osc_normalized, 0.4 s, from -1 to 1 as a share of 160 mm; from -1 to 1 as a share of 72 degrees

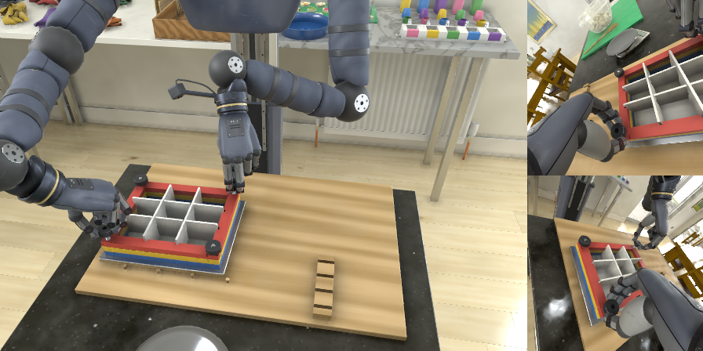R 579 -166 89, 0 0 -100, -66 75 0, 19, tips 15 29 124, 25 62 125, 6 63 124, -10 43 56, -22 42 51. L 423 38 89, 0 0 -100, -95 -32 0, 19, tips 15 -30 124, 23 -64 125, 5 -63 125, -10 -43 56, -22 -42 51. Base. Camera 1074 203 635, -77 -12 -62, -14 99 -2

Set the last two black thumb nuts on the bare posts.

[0.000, -0.001, -0.038, 0.000, 0.000, 0.000, 0.92, 0.000, 0.000, 0.000, 0.000, 0.000, 0.000, 0.000, 0.000, 0.000, 0.000, 0.000, 0.000, 0.000, 0.000, 0.000, 0.001, -0.002, -0.037, 0.000, 0.000, 0.000, 0.92, -0.008, 0.001, 0.000, 0.000, 0.000, 0.000, 0.000, 0.000, 0.000, 0.000, 0.000, 0.000, 0.000, 0.000, 0.000, 0.000, 0.000, 0.000]
